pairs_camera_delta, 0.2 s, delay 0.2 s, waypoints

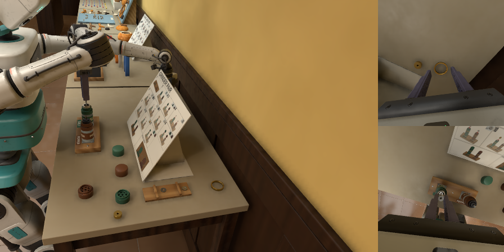R -434 -126 1167, -11 85 51, 45 50 -74, 18. L -110 -96 1422, 1 89 45, 54 -38 75, 64. Base. Camera 693, 11 -85 -51

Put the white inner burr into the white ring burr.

R: position x=-2 y=+13 z=+8 rotation rx=+0.1 ry=+0.2 rz=-0.2 grip=-4 | L: position x=+0 y=+0 z=+0 rotation rx=+0.2 ry=+0.7 rz=+0.4 | base forward=+0 left=+0 turn_left=+0.0
